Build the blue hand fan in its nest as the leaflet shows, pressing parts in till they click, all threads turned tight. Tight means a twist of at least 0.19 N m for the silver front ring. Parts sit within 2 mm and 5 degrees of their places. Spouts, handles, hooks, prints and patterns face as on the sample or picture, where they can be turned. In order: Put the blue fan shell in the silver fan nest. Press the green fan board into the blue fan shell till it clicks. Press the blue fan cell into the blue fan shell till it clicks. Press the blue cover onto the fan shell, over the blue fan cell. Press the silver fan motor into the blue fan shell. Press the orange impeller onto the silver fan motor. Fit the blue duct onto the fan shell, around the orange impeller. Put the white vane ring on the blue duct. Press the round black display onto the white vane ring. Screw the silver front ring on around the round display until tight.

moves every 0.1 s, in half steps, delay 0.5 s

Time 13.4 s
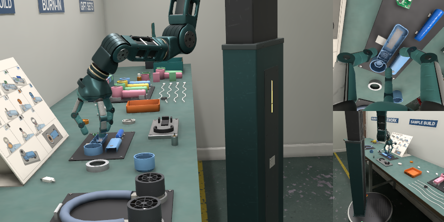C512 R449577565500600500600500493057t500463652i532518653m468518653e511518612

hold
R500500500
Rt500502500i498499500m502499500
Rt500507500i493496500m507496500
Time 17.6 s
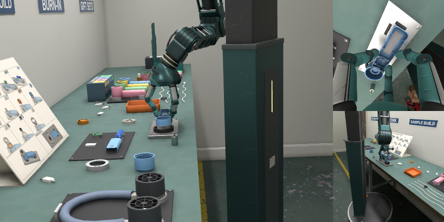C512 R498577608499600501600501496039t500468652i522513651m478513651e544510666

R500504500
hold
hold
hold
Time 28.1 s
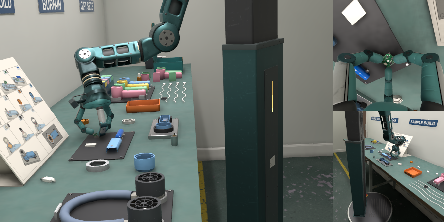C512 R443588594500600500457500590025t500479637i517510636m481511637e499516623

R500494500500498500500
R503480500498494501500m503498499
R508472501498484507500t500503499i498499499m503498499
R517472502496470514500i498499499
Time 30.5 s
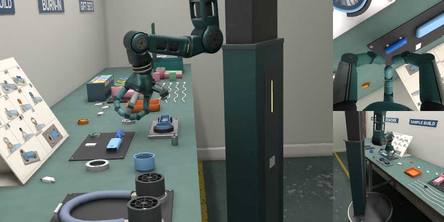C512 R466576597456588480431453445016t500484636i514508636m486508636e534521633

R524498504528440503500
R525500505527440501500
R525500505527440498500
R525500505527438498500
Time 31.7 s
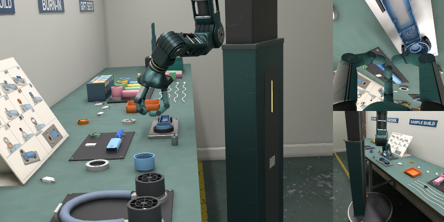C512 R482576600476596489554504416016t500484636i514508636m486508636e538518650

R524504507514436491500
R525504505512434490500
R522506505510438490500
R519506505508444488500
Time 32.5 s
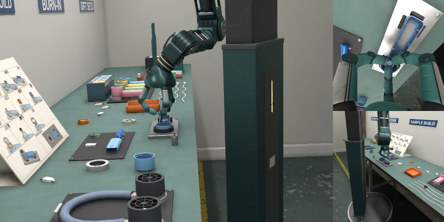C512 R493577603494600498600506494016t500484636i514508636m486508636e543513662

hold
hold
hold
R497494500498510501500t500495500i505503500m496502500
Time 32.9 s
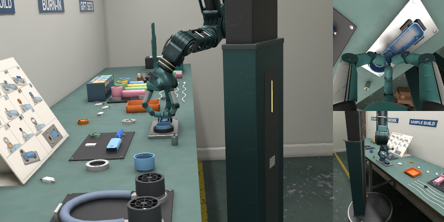C512 R495579603500600500598500520016t500484636i514508636m486508636e548511662

R493490501497522503500t500489500i509505500m491505500
R489488499495536507500t500485500i512507500m488507500
R485490497495548509500t500489500
R481492495490558510500
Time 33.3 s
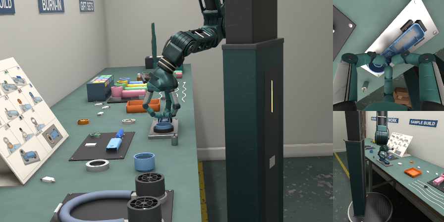C512 R496579603500600500598500521016t500484636i514508636m486508636e548511662

R479494497488564510500
R481496495488564510500
R481496495486564509500
R481498495485564507500
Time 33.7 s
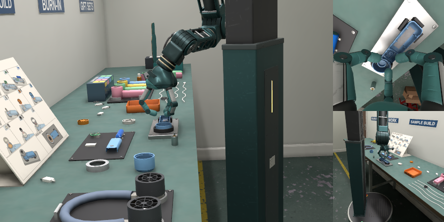C512 R493577603495600497600505497041t500470636i524514636m476514636e544512662

R479498497484564506500
R479498497482564507500
R479498497481564505500
R479500497480562504500
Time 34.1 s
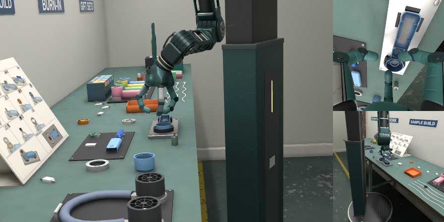C512 R489576602486599492588509453046t500468636i527515637m473515636e540515658

R479500497478562502500
R481500495476562502500
R479500494476562502500
R479500497474562500500
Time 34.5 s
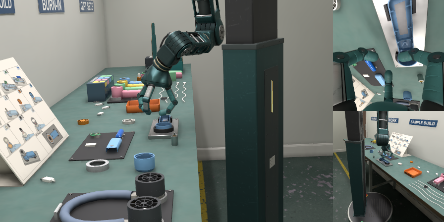C512 R484576601477597488556503417046t500468636i527515637m473515636e539517652

R479500497473560499500
R479500497472560497500
R478500495472560497500
R478500495471560496500
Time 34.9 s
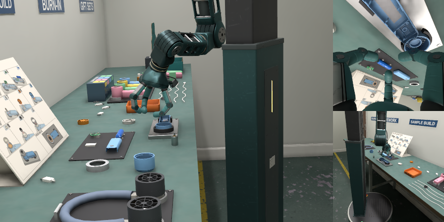C512 R480576600469594484514488402046t500468636i527515637m473515636e539518646

R479500497471558496500
R478500495471558493500
R478500495470558491500
R478502495471560490500
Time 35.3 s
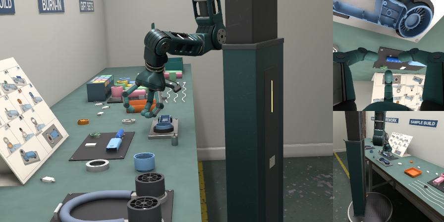C512 R475576599462591481471469410046t500468636i527515637m473515636e539519641

R476502496473558489500
R475500495473558486500
R475500495472558484500
R475502495475558482500
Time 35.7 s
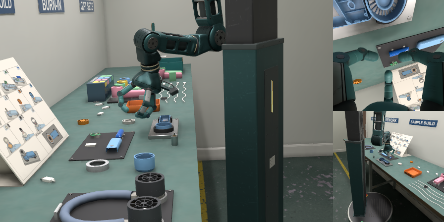C512 R470576598458588479436454438046t500468636i527515637m473515636e538520636

R476502496476558481500
R475502495478558479500
R475502495479560478500
R472502494481560477500
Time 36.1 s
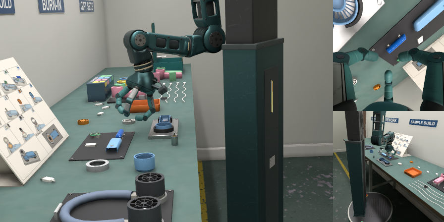C512 R465576597457588480413454481046t500468636i527515637m473515636e535521632

R473502496482560478500
R475502495485560479500
R475502495487560477500
R473502496488562476500
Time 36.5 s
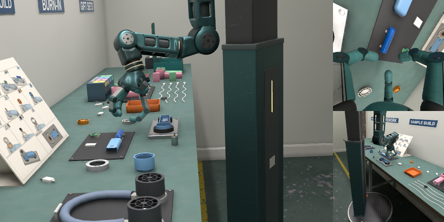C512 R460576596463591483409468527046t500468636i527515637m473515636e529521629

R473504496489562478500
R475504495491562479500
R475504495494562479500
R475504495495564481500
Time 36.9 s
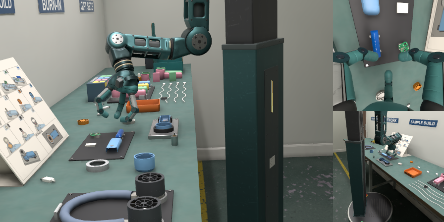C512 R455577595471595487426487566046t500468636i527515637m473515636e523521628

R472504494498564481500
R475506495500564482500
R473508496502562483500
R475508495501558486500
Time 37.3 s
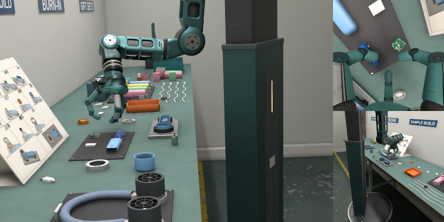C512 R450578594482598491462501593046t500468636i527515637m473515636e518521627

R478508495503552487500
R485510497502540490500
R490510498502526493500
R497508500
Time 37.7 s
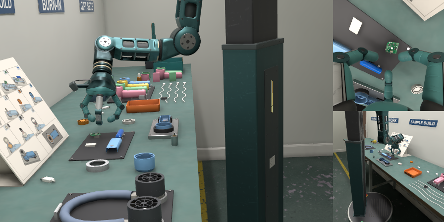C512 R444579593493600497508504600046t500468636i527515637m473515636e515520626

R499502498501504502500
hold
R500500500500500500500
hold
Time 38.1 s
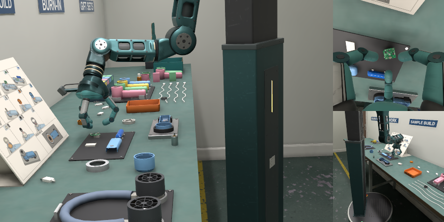C512 R441581593500600500537500593046t500468636i527515637m473515636e512520625

hold
R498514501
R497528503500498500500t500502500i497499500m502499500
R497532503t500507500i493496500m507496500
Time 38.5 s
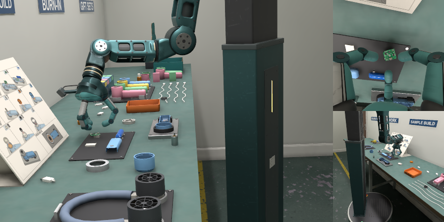C512 R441582592500600500539500592046t500468636i527515637m473515636e512520625

R498526501t500511500i490494500m510494500
R500516500t500512500i490494500m510494500
Rt500509500i495497500m504498500
Rt500497499i499499499m501499499
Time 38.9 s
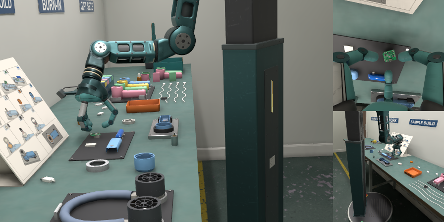C512 R440585593500600500538500592045t500469636i526515637m473515636e511520624

R500502500t500498498i497498497m504497496
Rt500499497i495497496m506497496
Rm505497497
Rt500503499i495497498m507496497
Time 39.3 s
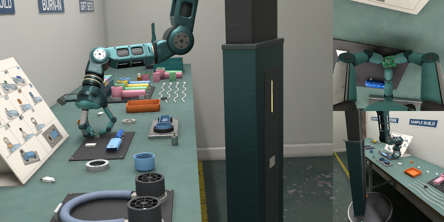C512 R440588593500600500538500592027t500479637i518511637m481511637e510520624

R497494500t500504499
R497488500
R497484500
R500482500t500504498i497498498m504497498
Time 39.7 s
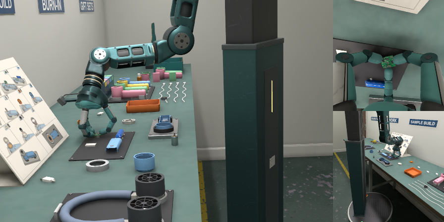C512 R440588593500600500538500592026t500477635i516509635m481511636e510520624

hold
hold
hold
hold
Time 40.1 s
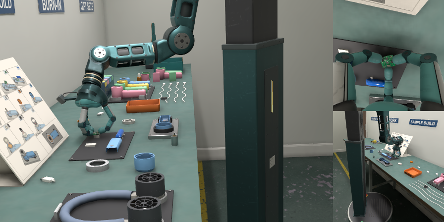C512 R440586593500600500538500592025t500476636i516509636m482510636e510520624

R504490502500492503500
R510482502497480505500
R518480503495464509500
R524482507496452514500
R528486508497444515500
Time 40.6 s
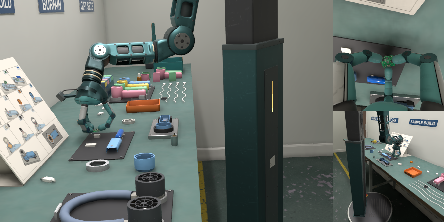C512 R440585593500600500538500592025t500476636i516509636m482510636e511520624

R529488507498438517500i497497498m503497498
R532490507500436518500i498497498m503497498
R531492506501438520500i498497498m503496498
R529494507504438520500i498497498m503496498
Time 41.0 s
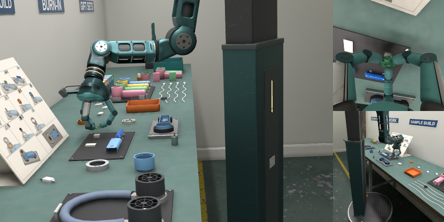C512 R442582593496600498525503597025t500476636i516509636m482510636e513520625

R529494507506438521500i498497498m503496498
R530494509506438521500i498497498m503496498
R530496509509438521500i498497498m503496498
R530496509511438522500i498497498m503496498
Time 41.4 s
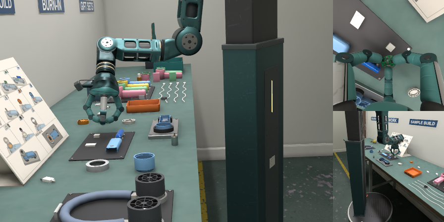C512 R449579595484598492476504597025t500476636i516509636m482510636e519521627

R531496506513440523500i498497498m503496498
R531498506513440523500i498497499m503496498
R529498507516440523500i498497499m503496498
R529498507518440522500i498497498m503496498
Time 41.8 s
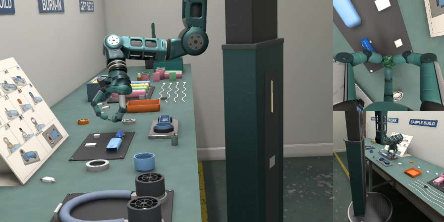C512 R455577596474596486436494577025t500476636i516509636m482510637e524521628

R529498507519440523500i498497498m503496498
R529498507521442522500i498497498m502496498
R529498507521442519500t500504497i498497498m502496498
R529498507524442517500i498497498m502496498
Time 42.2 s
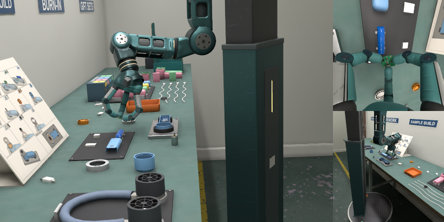C512 R461577598466592481412475541025t500476636i516509636m482510637e531521629

R528498508525442515500i498496498m502496498
R526500507526442512500i498496498m502496498
R526500507524440511500i498496498m502496498
R526500507526440510500i498496498m502496498
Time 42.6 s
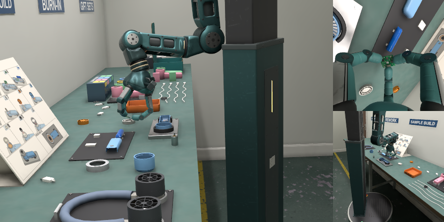C512 R467576599460589478409458497025t500476636i516509636m482510637e538520632

R526498507526442507500i498496498m502496498
R526500507528442506500i498496498m502496498
R525500505527442504500i498496498m502496498
R525500505527440501500i498496498m502496498
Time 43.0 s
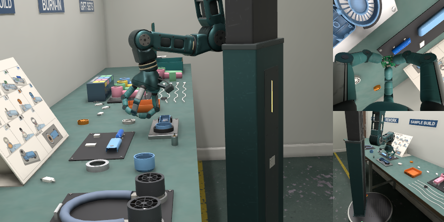C512 R473576601460589476425454452025t500476636i516509636m482510637e542519636

R527500504526440500500i498496498m502496498
R525502503526440497500i498496498m502496498
R525502503526440494500i498496498m502496498
R527502501525440493500i498496498m502496498
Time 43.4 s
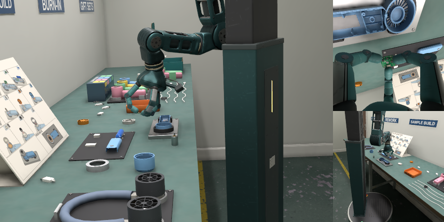C512 R478576602466591478456463418025t500476636i516509636m482510637e543519641

R527504501524440491500i498496498m502496498
R527504501524440488500i498496498m502496498
R527506501521440485500i498496498m502496498
R526506500517444486500i498496498m502496498
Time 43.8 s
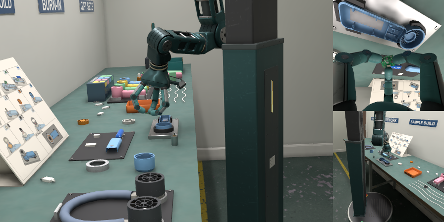C512 R484576603476595482496481402025t500476636i516509636m482510637e541518645

R521508501513452487500i498496498m502496498
R516510500510464490500i498496498m502496498
R510510500506476492500i498496498m502496498
R504506499503488497500i498496498m502496498
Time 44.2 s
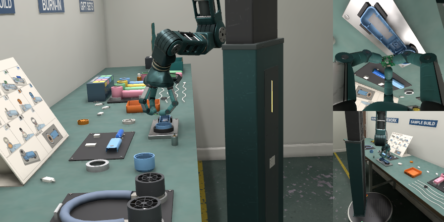C512 R490577604489599492538497408025t500476636i516509636m482510637e539518648

Ri498496498m502496498
Ri498496498m502496498
Ri498496498m502496498
R501502502i498496498m502496498
